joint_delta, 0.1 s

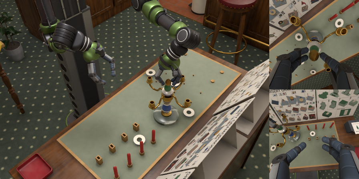R joints 18 1 130 51 -104 84, 523 -250 358, 57 1 -82, 0 -100 -1, 42, tips 0 -30 145, 12 29 147, -12 29 147. L joints -17 48 46 38 -106 77, 663 -26 259, 1 1 -100, -61 -79 -1, 30, tips 0 24 146, 12 -23 147, -12 -23 147. Torso joints 838. Base. Camera 1182 -725 1112, -50 48 -72, 72 70 -4

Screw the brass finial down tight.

R500500500500500500499t500500500i500499500m500500500 L503401679500664828501t500500500i500500500m500500500 B500500500
